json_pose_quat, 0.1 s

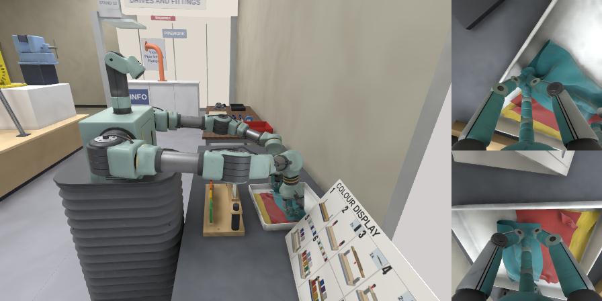R 681 -110 49, 18 -1 -98, -83 54 -15, 0, tips 0 -6 148, 4 4 148, -7 4 148. L 679 114 38, 14 -1 -99, 91 -38 14, 1, tips 0 8 148, 6 -5 149, -8 -5 149. Base. Camera 331 -830 617, 9 93 -37, 100 -9 1
{"right": {"position": [0.681, -0.110, 0.049], "rotation": [0.076, -0.478, 0.874, -0.045], "gripper": 0.000, "thumb": [0.000, -0.006, 0.148], "index": [0.004, 0.004, 0.148], "middle": [-0.007, 0.004, 0.148]}, "left": {"position": [0.679, 0.114, 0.038], "rotation": [0.044, 0.829, 0.555, 0.058], "gripper": 0.001, "thumb": [0.000, 0.008, 0.148], "index": [0.006, -0.005, 0.149], "middle": [-0.008, -0.005, 0.149]}, "base": [0.000, 0.000, 0.000]}

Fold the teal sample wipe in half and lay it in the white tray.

{"right": {"position": [0.679, -0.110, 0.050], "thumb": [0.000, -0.001, 0.145], "index": [0.000, -0.001, 0.144], "middle": [0.000, 0.000, 0.144]}, "left": {"position": [0.679, 0.116, 0.037], "rotation": [0.041, 0.838, 0.540, 0.059], "gripper": 0.007, "thumb": [0.000, -0.008, 0.140], "index": [-0.013, 0.007, 0.136], "middle": [0.010, 0.006, 0.137]}}
